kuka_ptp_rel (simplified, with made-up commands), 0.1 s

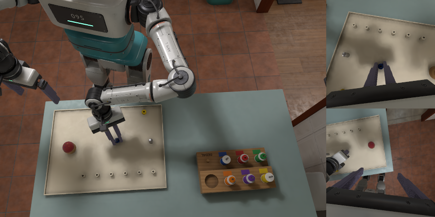R joints 110 22 -84 91 -71 102 -108, 435 -68 243, 0 0 -100, 0 -100 0, 128. L joints 90 38 -102 112 67 -87 -65, 473 197 22, 27 21 -94, 63 -78 0, 20. Torso joints 396. Base. Camera 691 455 1030, -37 -10 -92, -25 97 0

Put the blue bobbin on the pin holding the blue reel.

R: PTP_REL {A1 0.01, A2 -0.02, A3 0.01, A4 0.03, A5 0.01, A6 0.00, A7 0.05}
L: PTP_REL {A1 0.73, A2 0.94, A3 0.39, A4 0.57, A5 0.68, A6 -0.41, A7 -0.67}
L: GRIP(15.4)
